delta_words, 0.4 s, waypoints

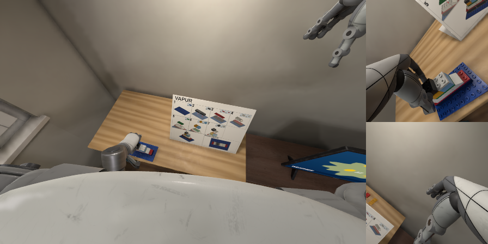R 360 190 328, 1 100 -1, 10 1 100, 104, tips 9 -10 133, 25 112 135, 7 113 135, -11 113 131. L -264 672 217, -25 97 7, -28 0 -96, 14, tips 16 -29 122, 18 -71 123, 7 -49 68, -11 -46 60. Base. Head 6 60. Camera 765, 0 88 48, 100 0 0

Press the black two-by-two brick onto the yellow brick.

R right 0 L left 1 down 12 near 1 cw 1 close 14t503472489i506526486m500500500r500500500 B500500500
